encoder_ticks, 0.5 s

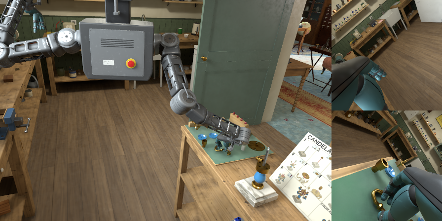R joints -53 6 70 69 104 -85 -144, -105 -585 37, 30 -18 -94, 81 57 15, 21, tips 15 28 125, 23 64 125, 6 64 125, -10 40 66. L joints -35 69 84 123 90 -102 13, 325 501 572, 0 0 -100, -100 0 0, 96, tips 15 12 123, 21 -106 124, 4 -106 125, -13 -107 122. Torso joints 562. Base. Camera -1243 -124 861, 88 -9 -46, -7 -100 6
1449,2115,2840,2831,3233,1081,409,21,15,28,125,23,64,125,6,64,125,-10,40,66,1646,2834,3002,3452,3077,886,2193,96,15,12,123,21,-106,124,4,-106,125,-13,-107,122,562,0,0,2048

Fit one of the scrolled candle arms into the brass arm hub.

1432,2103,2850,2869,3240,1074,433,20,15,29,125,23,64,125,5,63,125,-10,40,66,1646,2834,3002,3452,3078,885,2193,96,15,12,123,21,-106,124,4,-106,125,-13,-107,122,562,0,0,2048
